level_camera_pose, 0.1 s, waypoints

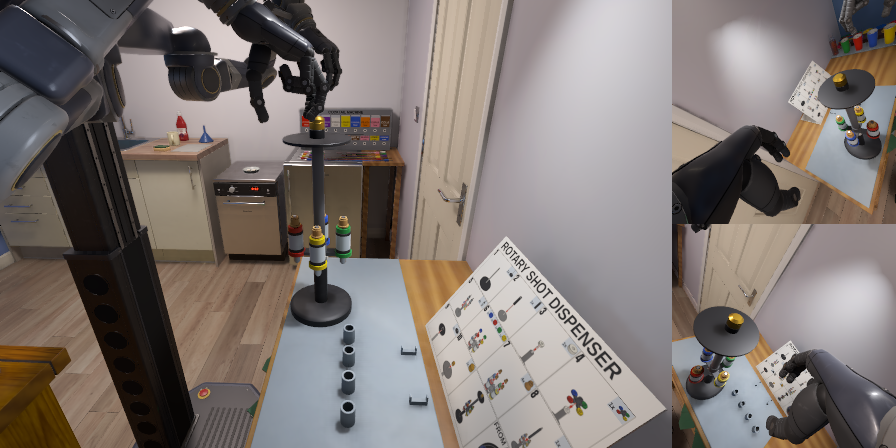R -74 57 531, 0 100 0, 92 0 38, 56, tips 15 12 124, 24 82 125, 6 82 125, -10 40 66, -22 39 60. L -42 33 951, 0 100 0, -80 0 60, 44, tips 15 -17 124, 23 -76 125, 7 -76 125, -10 -40 66, -22 -39 60. Base. Camera 565, 0 42 91, 100 0 0
R481514383500600500592500538056t500500500i500500500m500500500r500500500l500500500 L489508488500600500420500560044t500500500i500500500m500500500r500500500l500500500 B500500500

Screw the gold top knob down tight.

done
